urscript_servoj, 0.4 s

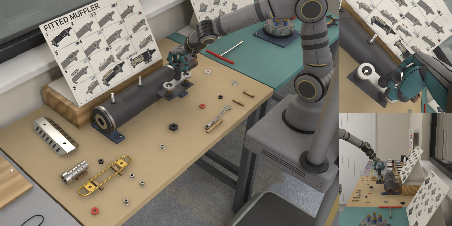R joints 0 9 32 111 -42 35 59, 479 185 992, 1 -1 -100, 100 -1 1, 11, tips 15 22 91, 15 54 92, 5 38 53. Torso joints 524. Base. Camera -304 1087 1828, 51 -56 -66, -74 -67 0
servoj([0.0082, 0.1553, 0.5499, 1.9406, -0.7306, 0.6047, 1.0328])
rq_move(219)
set_thumb([0.015, 0.022, 0.091])
set_index([0.015, 0.054, 0.092])
set_middle([0.005, 0.038, 0.053])
set_torso([0.524])
set_base([0.000, 0.000, 0.0000])

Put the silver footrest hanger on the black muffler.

servoj([-0.0054, 0.1719, 0.5376, 1.9596, -0.7758, 0.5807, 1.0801])
rq_move(255)
set_thumb([0.015, 0.030, 0.087])
set_index([0.017, 0.044, 0.087])
